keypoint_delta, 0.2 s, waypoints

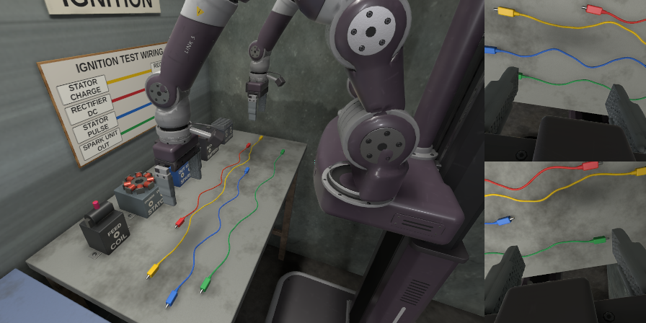R 62 344 917, 0 100 0, 40 0 92, 94. L -132 347 453, 1 100 0, 39 0 92, 94. Base. Camera 535, 1 53 85, 100 -1 0

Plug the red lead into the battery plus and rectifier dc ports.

R499504501494499504504500499 L500504502492500503503500499
